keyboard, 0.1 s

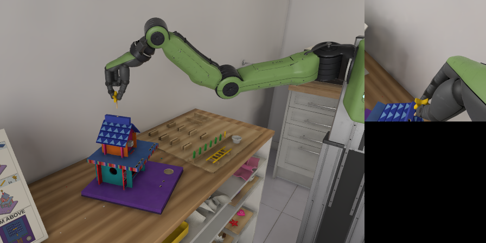R -193 249 774, -11 99 -9, -94 -7 33, 0, tips 15 38 125, 16 57 126, 7 44 68, -10 41 61. Base. Camera 1439, 1 39 92, 100 -3 0

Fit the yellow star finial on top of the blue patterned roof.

> f5
